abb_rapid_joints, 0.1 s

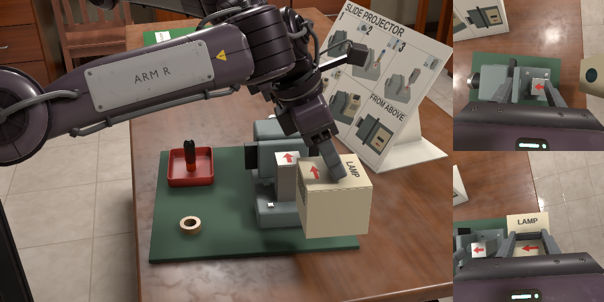R joints 17 21 -24 91 -47 -68 -107, 556 -153 232, 41 1 -91, 0 -100 0, 49. L joints 20 15 -42 88 -28 -73 -109, 525 44 205, 40 0 -92, 0 -100 0, 63. Torso joints 945. Base. Camera 383 -789 639, 2 86 -51, 100 -5 -4
T_ROB_R: MoveAbsJ [17.1,20.7,-24.4,90.6,-47.1,-68.4,-107.3], vmax, fine, tool0;
T_ROB_R: g_MoveTo 49.1;
T_ROB_L: MoveAbsJ [19.5,14.9,-42.1,87.7,-28.4,-72.5,-109.3], vmax, fine, tool0;
T_ROB_L: g_MoveTo 62.7;
Set_torso [944.6];
Set_base [0.0,0.0,0.0];

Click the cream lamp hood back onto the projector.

T_ROB_R: MoveAbsJ [17.6,15.7,-25.4,93.3,-49.2,-75.2,-104.3], vmax, fine, tool0;
T_ROB_R: g_MoveTo 39.1;
T_ROB_L: MoveAbsJ [16.5,18.8,-34.3,91.4,-34.1,-70.6,-110.3], vmax, fine, tool0;
Set_base [-0.1,0.0,0.0];
